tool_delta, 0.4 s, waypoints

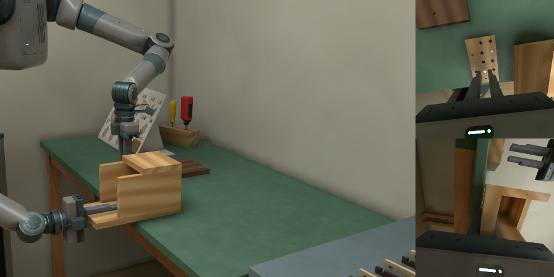R -247 585 1394, 85 1 52, 0 -100 0, 18. L -265 519 1607, 0 100 0, 54 0 -84, 20. Base. Camera 599, 1 25 97, 100 -3 0

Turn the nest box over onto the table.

R500498500497500500482 L500500500500501500500 B500500500
